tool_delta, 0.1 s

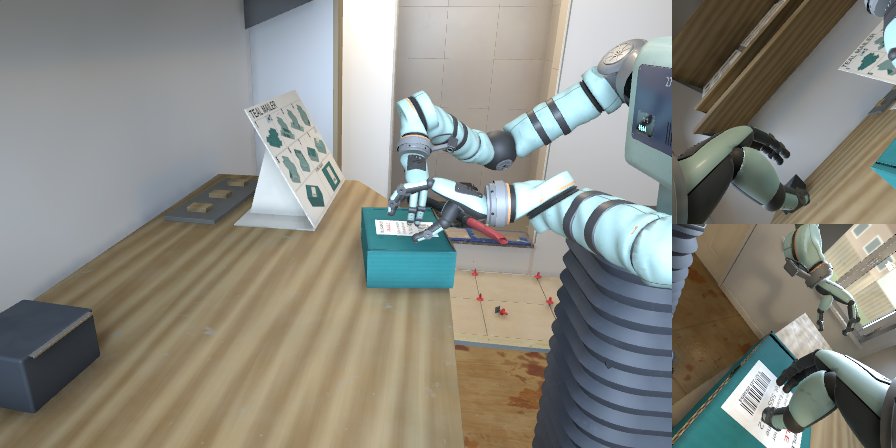R 150 323 907, -7 100 0, -10 -1 -100, 30, tips 13 18 104, 18 61 105, 4 60 105. L 107 261 708, -73 67 13, 66 74 -12, 43, tips 13 -12 105, 18 -67 106, 4 -68 105. Base. Camera 416, 0 35 94, 100 0 0

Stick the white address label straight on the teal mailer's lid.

R522499504500500500499t501500500i500500500m500500500 L500501498500500500501t500500500i500500500m500500500 B500500500
